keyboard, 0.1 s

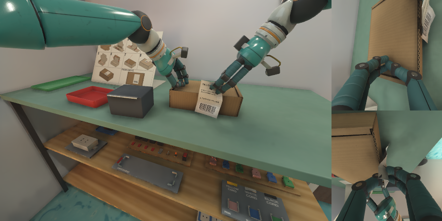R 155 122 382, -55 82 17, -30 0 -96, 0, tips 0 -7 146, 12 6 147, -12 7 147. L 64 138 488, 58 71 40, -24 61 -75, 0, tips 0 5 144, 12 -3 147, -12 -4 147. Base. Head -7 28. Camera 222, 0 47 88, 100 0 0

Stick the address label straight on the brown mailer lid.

R> a1 s4
